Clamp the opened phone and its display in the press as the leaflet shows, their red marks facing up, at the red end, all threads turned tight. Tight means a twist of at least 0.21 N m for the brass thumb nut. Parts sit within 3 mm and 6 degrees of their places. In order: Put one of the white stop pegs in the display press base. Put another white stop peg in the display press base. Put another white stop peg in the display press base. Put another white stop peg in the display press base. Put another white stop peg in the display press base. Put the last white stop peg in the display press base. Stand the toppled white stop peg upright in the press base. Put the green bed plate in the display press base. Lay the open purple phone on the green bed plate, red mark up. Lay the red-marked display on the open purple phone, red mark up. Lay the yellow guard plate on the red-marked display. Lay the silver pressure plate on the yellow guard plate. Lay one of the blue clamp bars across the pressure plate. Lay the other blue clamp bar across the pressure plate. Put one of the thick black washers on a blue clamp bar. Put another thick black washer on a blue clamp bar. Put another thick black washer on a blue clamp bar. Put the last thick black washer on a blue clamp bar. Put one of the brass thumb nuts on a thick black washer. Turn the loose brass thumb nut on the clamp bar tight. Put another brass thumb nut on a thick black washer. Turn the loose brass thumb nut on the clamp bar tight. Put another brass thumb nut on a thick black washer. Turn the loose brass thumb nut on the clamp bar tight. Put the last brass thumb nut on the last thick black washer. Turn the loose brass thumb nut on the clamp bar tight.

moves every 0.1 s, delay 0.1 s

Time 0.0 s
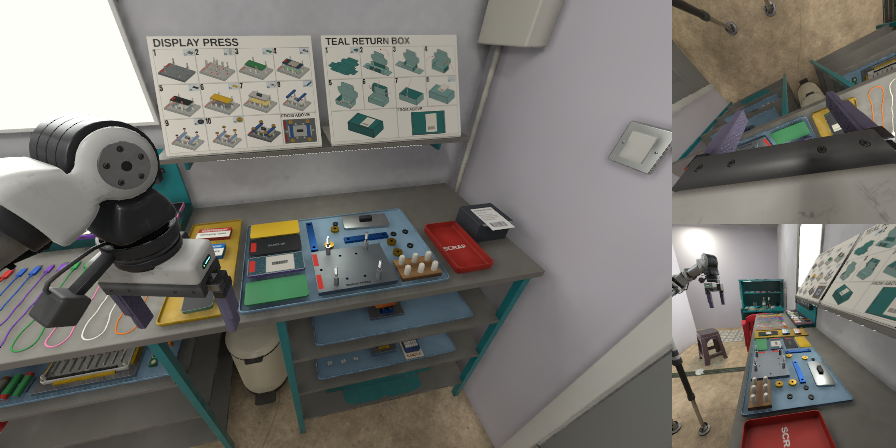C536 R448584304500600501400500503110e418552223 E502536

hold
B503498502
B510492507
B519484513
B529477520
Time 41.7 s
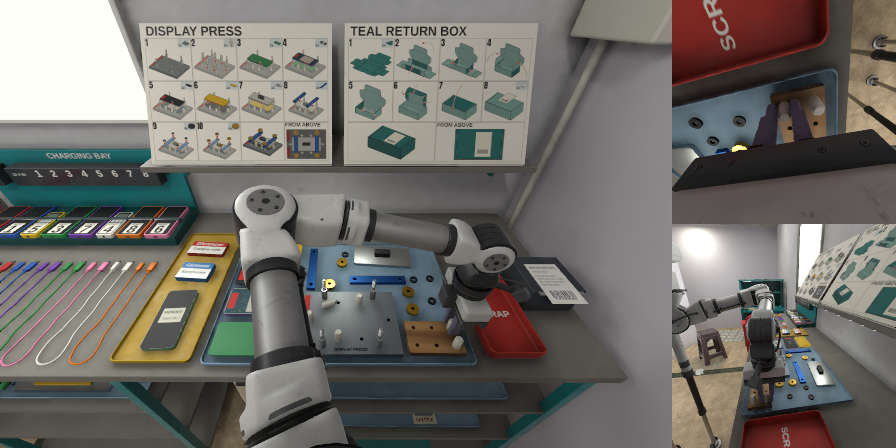C538 R561639333499600500499500400016e472566331 E500538

R500499500
R500493500
R500484500
R500470500
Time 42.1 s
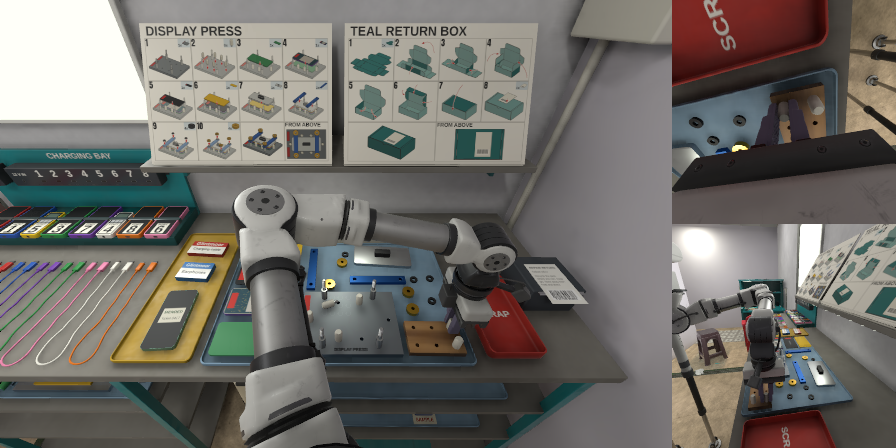C538 R561638333499600500499500400015e472565330 E500538

R499459500
R493458499
R483464498e483486489
R466477496e467494484
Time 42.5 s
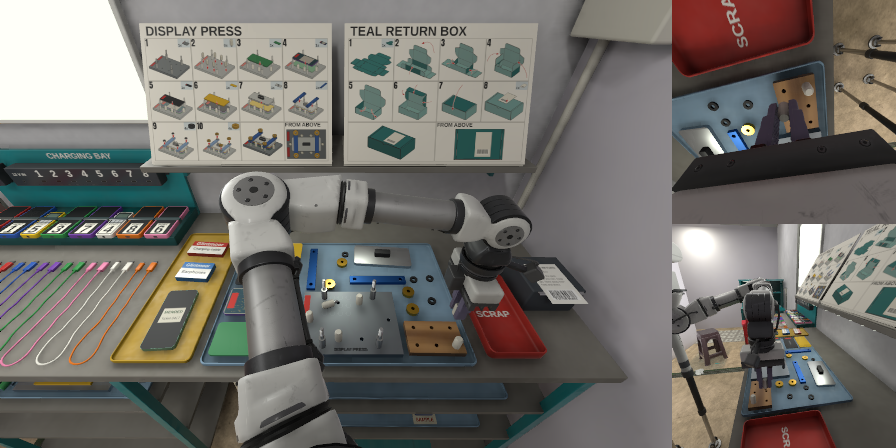C538 R560623333500600500499500400015e470558328 E500538

R450489494
R439498492
R434500491500499501500
R435501491
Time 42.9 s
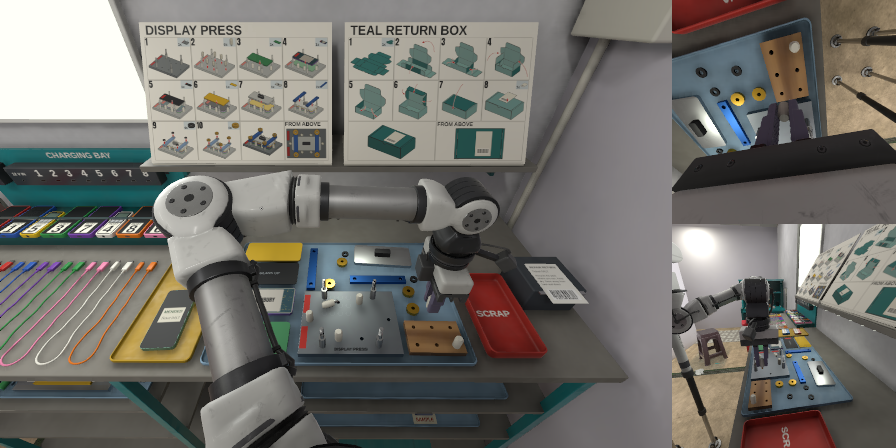C538 R541616331500600501499501400015e452557319 E500538

R439502492
R451511494499499500500
R465521496
R482531498
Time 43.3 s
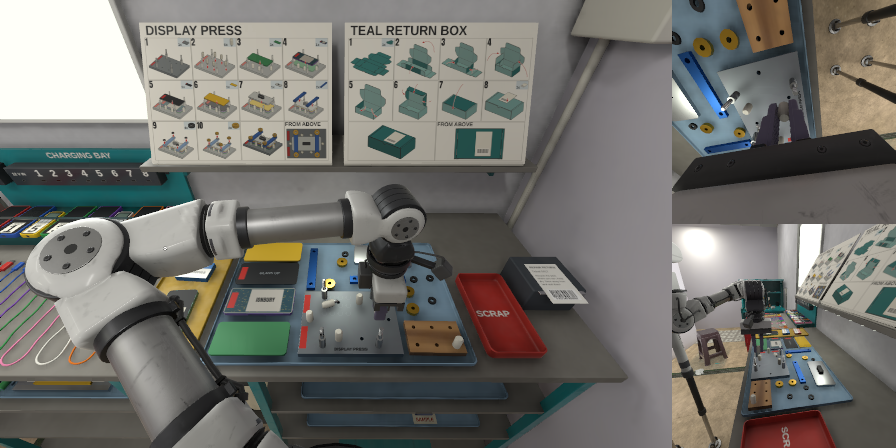C538 R517618327500600501500501400015e431561301 E500538

R493536499
R499530500
R501520499
R501509500
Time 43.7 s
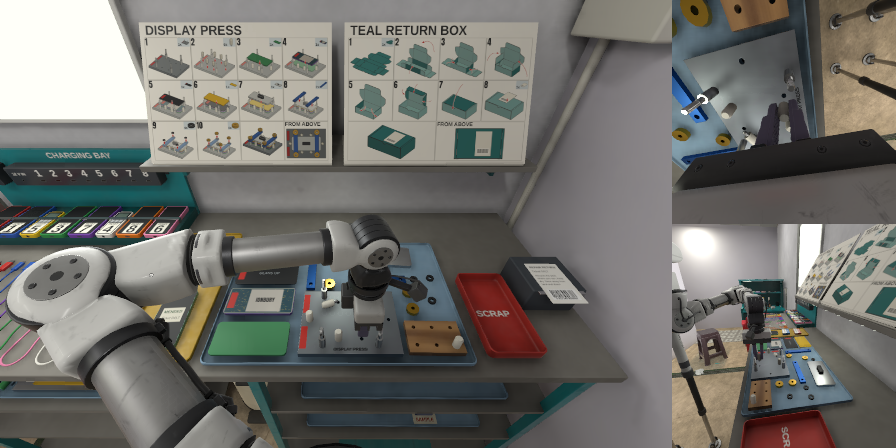C538 R512631327499600500501500400015e427567298 E500538

R500503500
hold
hold
R500501500
R501503500
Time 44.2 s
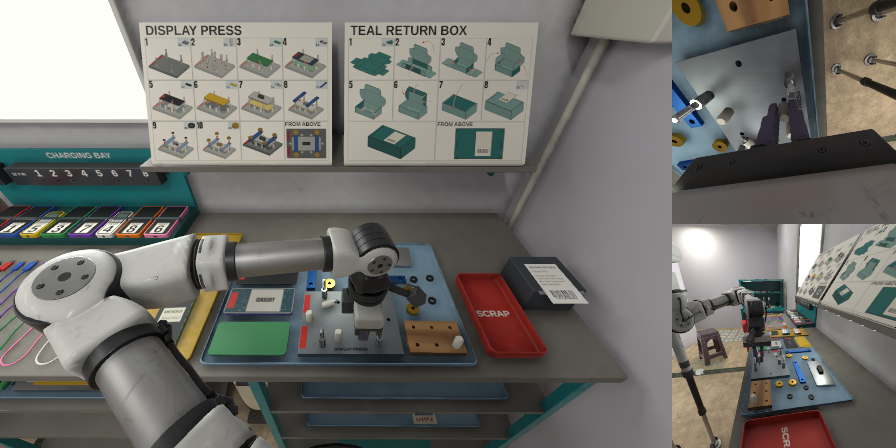C538 R512634326499600500501500400015e427568298 E500538

R501505500
R501506500
R500506500
R500505500
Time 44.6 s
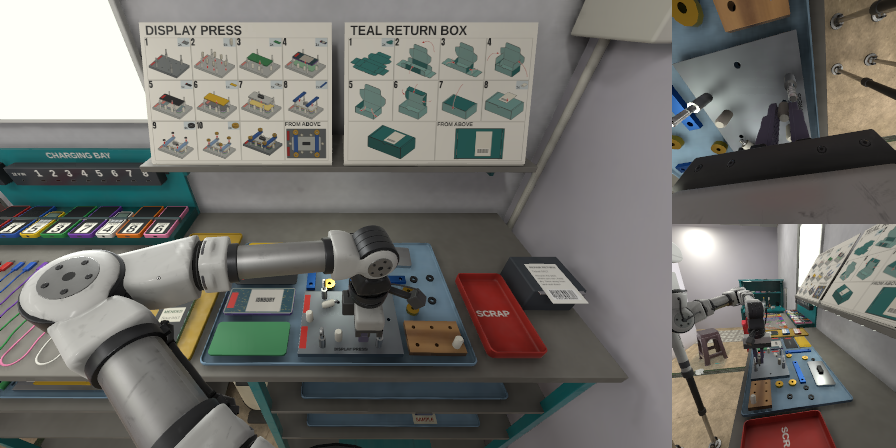C538 R512635326499600500501500400015e427569299 E500538

R500505500
R500506500
R500507500
R500508500
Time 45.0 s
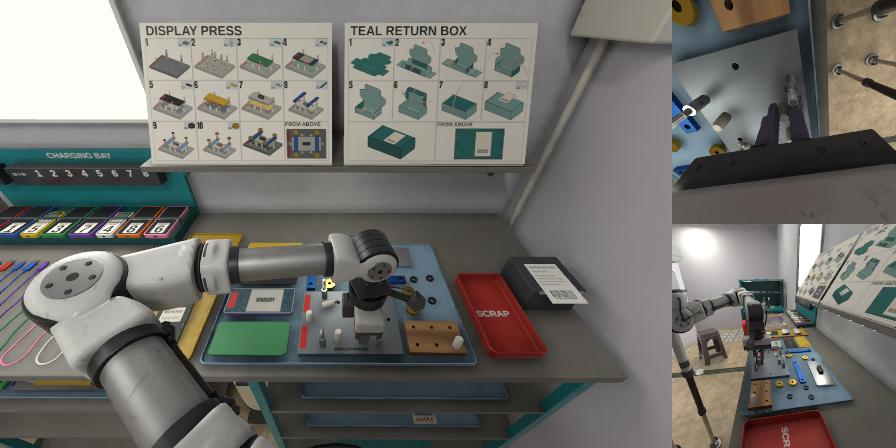C538 R512637327499600500500500400015e427570299 E500538

R500508500
R500509500
R500509500
R500510500
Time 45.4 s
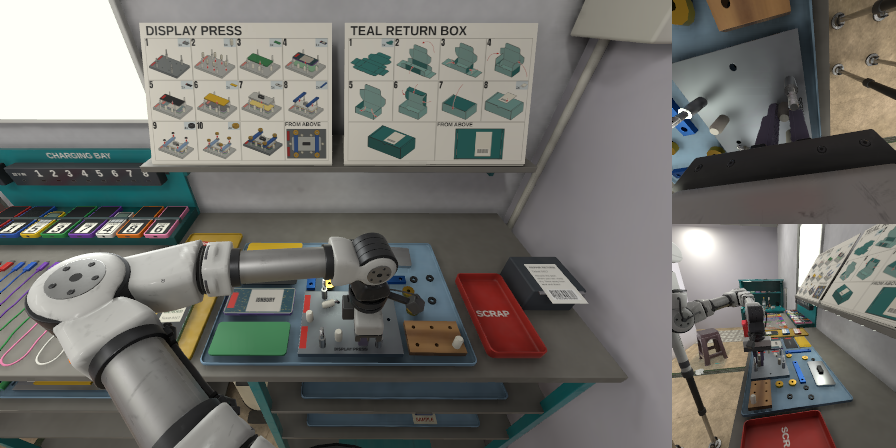C538 R512639327499600500500500400015e427571300 E500538

R500511500
R500511500
hold
hold
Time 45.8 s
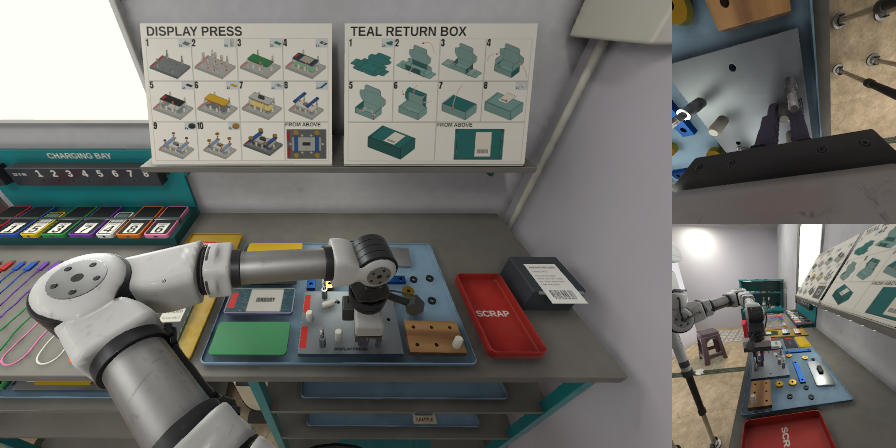C538 R512639327499600501500501400015e427571300 E500538

R500504500500500500500
R500501500500500500514
R500500500
hold
hold
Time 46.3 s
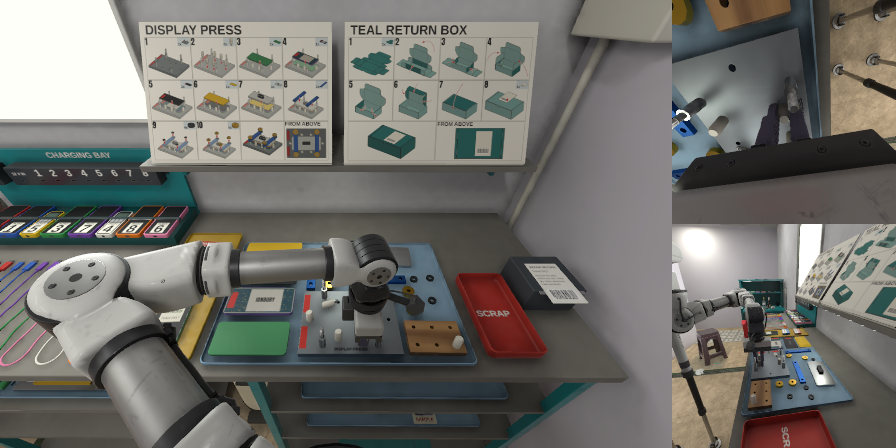C538 R512639326499600501500501400020e427571299 E500538

R500499500
R500492500
R500483500
R500469500
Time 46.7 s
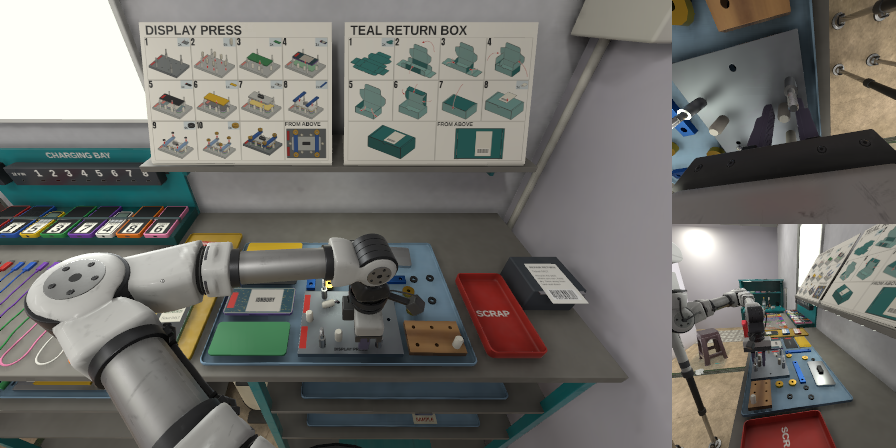C538 R512638326499600501500501400029e427570299 E500538

R502460500
R512462499
R525473498
R542486497e534490535
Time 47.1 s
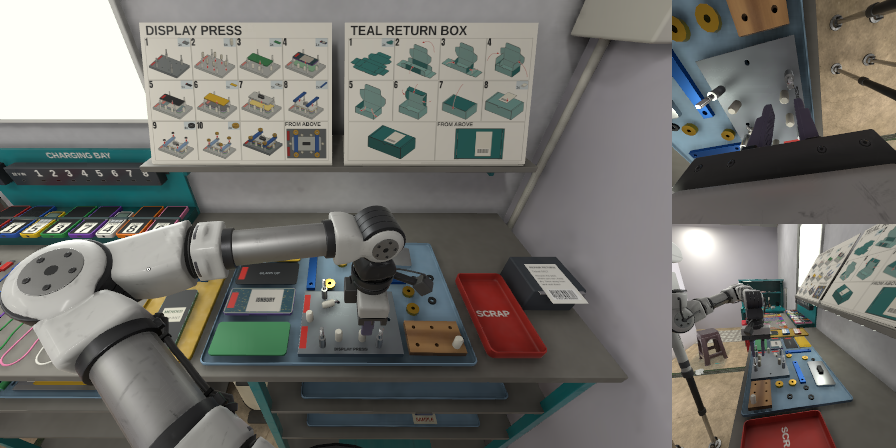C538 R514624326499600501501501400029e428563299 E500538

R555495497500501500500
R563500496
R564501496
R561501495500501500500
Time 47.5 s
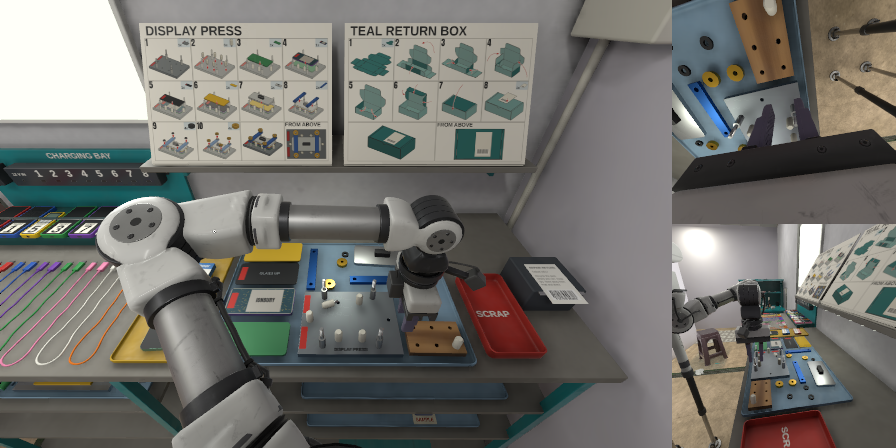C538 R535620325499600501500501400029e446559315 E500538

R555503496
R541511497
R527519498500500499500
R513520499
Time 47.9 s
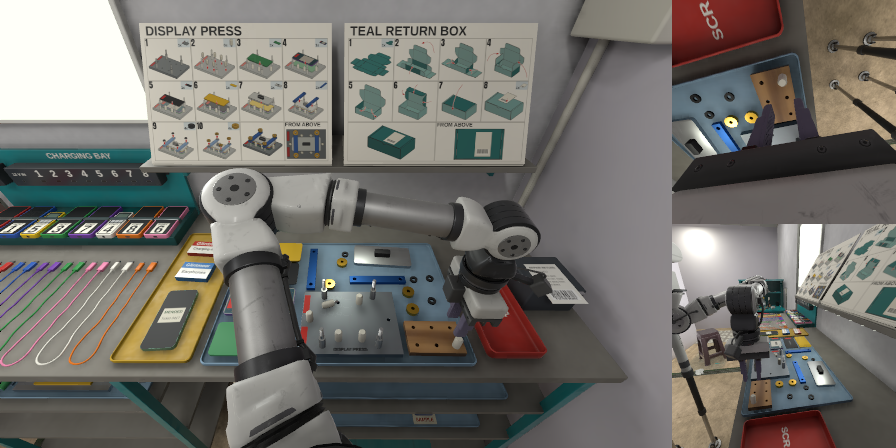C538 R557622323498600501499501400029e468557327 E500538

R504515500
R500508500
R500503500
hold
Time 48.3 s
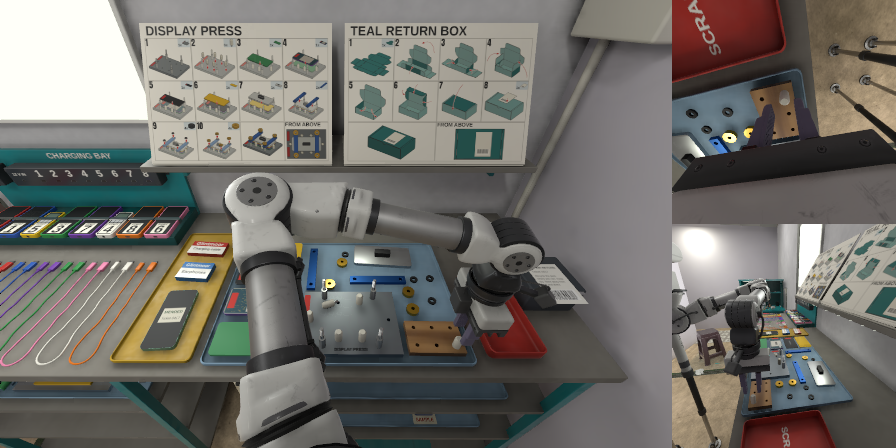C538 R561629323499600500499500400029e472560329 E500538

hold
R500505500
R500512499
R500519499
